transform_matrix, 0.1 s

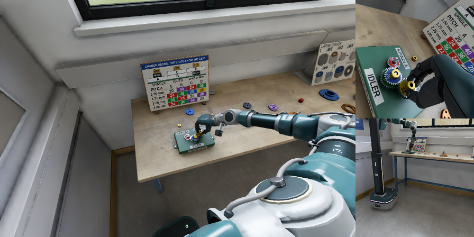R 472 -338 934, 5 10 -99, 86 50 10, 11, tips 17 33 124, 26 60 126, 7 57 126, -10 43 56, -22 42 51. Base. Head -25 51. Camera 125 -38 1600, 57 -26 -78, -42 -91 0
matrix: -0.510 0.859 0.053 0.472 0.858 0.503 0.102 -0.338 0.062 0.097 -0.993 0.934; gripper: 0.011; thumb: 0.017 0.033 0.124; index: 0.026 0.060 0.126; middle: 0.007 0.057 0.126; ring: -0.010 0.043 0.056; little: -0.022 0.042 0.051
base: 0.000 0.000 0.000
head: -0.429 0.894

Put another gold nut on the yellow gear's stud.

matrix: -0.398 0.916 0.052 0.466 0.915 0.392 0.093 -0.338 0.065 0.085 -0.994 0.931; gripper: 0.000; thumb: 0.021 0.051 0.117; index: 0.021 0.043 0.119; middle: 0.006 0.045 0.120; ring: -0.011 0.043 0.055; little: -0.022 0.041 0.051
base: 0.000 0.000 0.001
